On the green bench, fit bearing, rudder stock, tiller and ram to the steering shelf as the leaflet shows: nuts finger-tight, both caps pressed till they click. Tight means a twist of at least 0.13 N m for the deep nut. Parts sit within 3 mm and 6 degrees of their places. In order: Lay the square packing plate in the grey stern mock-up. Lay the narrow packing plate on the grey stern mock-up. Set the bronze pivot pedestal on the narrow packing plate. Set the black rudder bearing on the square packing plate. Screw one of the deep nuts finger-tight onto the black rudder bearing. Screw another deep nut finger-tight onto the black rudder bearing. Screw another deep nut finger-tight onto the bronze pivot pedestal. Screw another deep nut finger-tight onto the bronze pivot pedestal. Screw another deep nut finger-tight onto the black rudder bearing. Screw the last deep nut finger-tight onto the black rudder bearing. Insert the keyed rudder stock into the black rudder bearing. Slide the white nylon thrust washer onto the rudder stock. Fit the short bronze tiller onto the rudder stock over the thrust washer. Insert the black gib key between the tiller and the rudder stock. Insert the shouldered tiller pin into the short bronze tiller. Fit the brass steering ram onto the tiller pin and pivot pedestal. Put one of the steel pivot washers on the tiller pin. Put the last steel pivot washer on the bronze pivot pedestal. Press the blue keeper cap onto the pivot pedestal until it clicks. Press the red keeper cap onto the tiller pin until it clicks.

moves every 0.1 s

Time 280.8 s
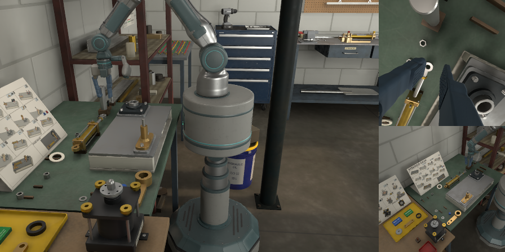C524 R400629611502600500599498511030e467497613

R472541511501481502500
R476541510501484502500
R482533508500488502500
R487523506500491501500
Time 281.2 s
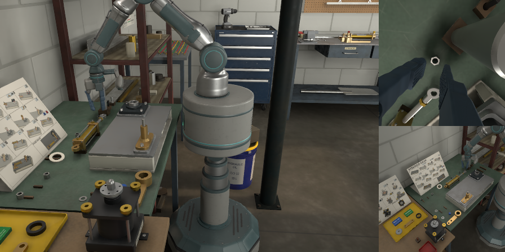C524 R389646615501600500593499535030e453510615

R494511503
R499503501500499501500
hold
hold
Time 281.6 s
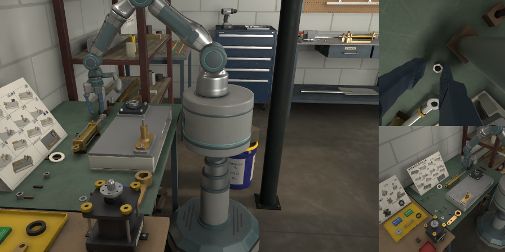C524 R387649616500600500592500539030e450512615

R503504499
R506508498500501500500
R505507499
R502505500
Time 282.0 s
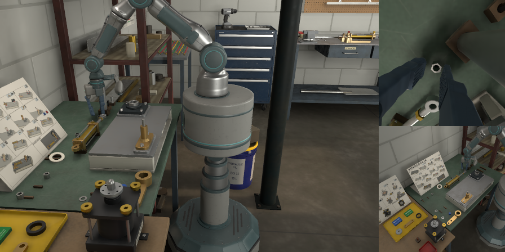C524 R389652615500600500592500539030e449513615

R501507500
R501510500
R501509500
R501506500
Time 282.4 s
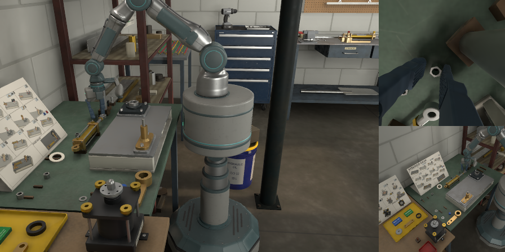C524 R389656615500600500592500539030e447516615

R501504500
R501503500
hold
R501501500500500501470
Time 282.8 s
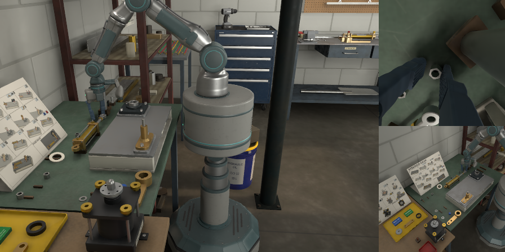C524 R389657615500600500592500539030e447517615

hold
R501501500500500500500
hold
hold
